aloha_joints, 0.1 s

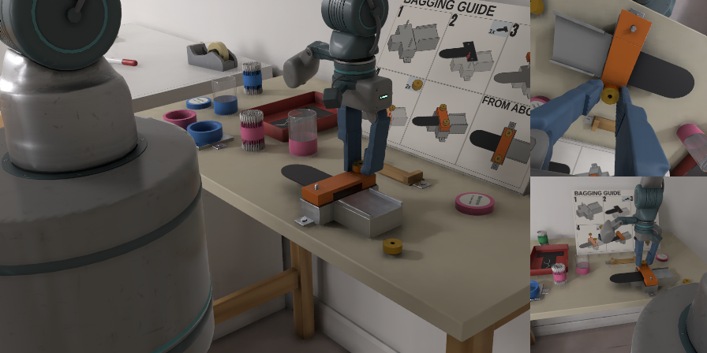R joints 10 42 121 1 17 -4, 477 -76 62, 0 0 -100, 11 99 0, 26. Torso joints 255. Camera -360 -749 514, 63 67 -40, 71 -70 -6
[0.169, 0.728, 2.108, 0.013, 0.303, -0.075, 0.29, 0.255]

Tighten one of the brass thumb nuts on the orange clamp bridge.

[0.172, 0.734, 2.091, 0.014, 0.314, 0.367, 0.17, 0.255]
